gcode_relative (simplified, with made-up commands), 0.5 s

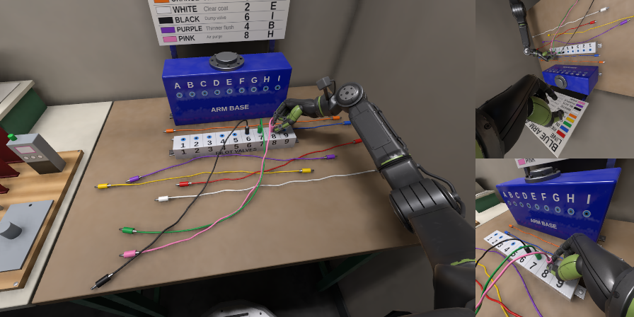R 602 -202 60, -19 68 -71, 97 25 -1, 0, tips 18 37 124, 16 58 125, 7 45 63, -10 43 56, -22 42 51. L 630 163 482, 80 1 -60, 39 75 54, 14, tips 15 -26 125, 15 -67 125, 6 -44 75, -10 -40 66, -21 -39 59. Base. Head -8 49. Camera 100 -12 504, 65 -9 -75, -14 -99 0

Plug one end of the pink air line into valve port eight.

T1 G91 G1 X0.5 Y2.0 Z-2.1
T2 G91 G1 X-0.4 Y-0.5 Z0.5 A0.0 B0.0 C0.0 S14.4
